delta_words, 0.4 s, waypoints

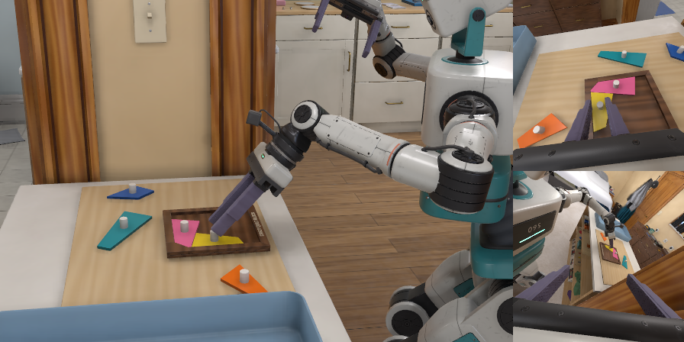R 213 293 1704, -30 52 -80, -90 -43 6, 128. L -66 548 1173, -66 75 -12, -17 0 99, 30. Base. Camera 1427, 0 35 94, 100 -1 0

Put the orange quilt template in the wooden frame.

R down 1 away 1 L right 25 up 30 near 34 ccw 13 B500500500
